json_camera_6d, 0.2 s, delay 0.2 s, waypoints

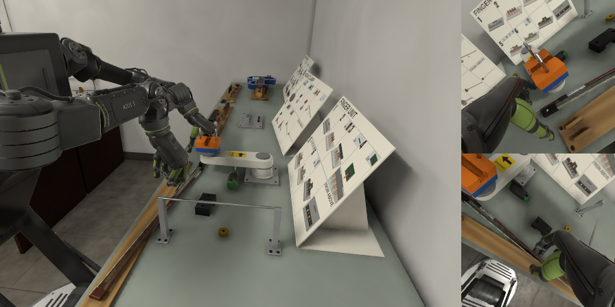R -176 63 750, -42 78 47, 89 44 8, 24, tips 15 27 124, 24 66 125, 6 66 125, -10 40 66, -21 39 60. L -93 -6 1009, -4 94 33, -96 -12 24, 70, tips 15 11 123, 15 -105 124, 7 -44 74, -10 -40 66, -21 -39 60. Base. Camera 470, 1 -91 -42
{"right": {"position": [-0.176, 0.063, 0.750], "rotation": [0.146, -0.453, 0.880, 0.894, 0.440, 0.079], "gripper": 0.024, "thumb": [0.015, 0.027, 0.124], "index": [0.024, 0.066, 0.125], "middle": [0.006, 0.066, 0.125], "ring": [-0.010, 0.040, 0.066], "little": [-0.021, 0.039, 0.060]}, "left": {"position": [-0.093, -0.006, 1.009], "rotation": [-0.264, 0.304, -0.915, -0.964, -0.122, 0.237], "gripper": 0.070, "thumb": [0.015, 0.011, 0.123], "index": [0.015, -0.105, 0.124], "middle": [0.007, -0.044, 0.074], "ring": [-0.010, -0.040, 0.066], "little": [-0.021, -0.039, 0.060]}, "base": [0.000, 0.000, 0.000]}

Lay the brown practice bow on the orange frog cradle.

{"right": {"position": [-0.175, 0.063, 0.750], "rotation": [0.148, -0.452, 0.880, 0.897, 0.437, 0.074], "gripper": 0.023, "thumb": [0.015, 0.028, 0.124], "index": [0.025, 0.066, 0.126], "middle": [0.006, 0.067, 0.125], "ring": [-0.010, 0.040, 0.066], "little": [-0.021, 0.039, 0.060]}, "left": {"position": [-0.094, 0.003, 1.014], "rotation": [-0.264, 0.304, -0.915, -0.964, -0.123, 0.237], "gripper": 0.036, "thumb": [0.015, -0.012, 0.113], "index": [0.016, -0.077, 0.107], "middle": [0.006, -0.044, 0.073], "ring": [-0.010, -0.040, 0.066], "little": [-0.021, -0.039, 0.060]}, "base": [0.000, -0.001, 0.000]}
